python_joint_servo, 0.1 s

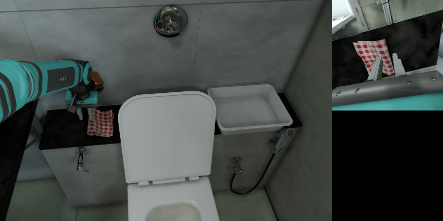R joints 33 24 101 5 54 -12, 709 -397 660, 4 5 -100, 39 92 6, 26. Camera -58 -315 1464, 59 -34 -73, -48 -87 2
arm.servo_j([0.569, 0.415, 1.768, 0.081, 0.947, -0.213])
arm.gripper.move(0.026)

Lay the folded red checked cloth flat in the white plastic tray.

arm.servo_j([0.547, 0.429, 1.824, 0.018, 0.837, -0.141])
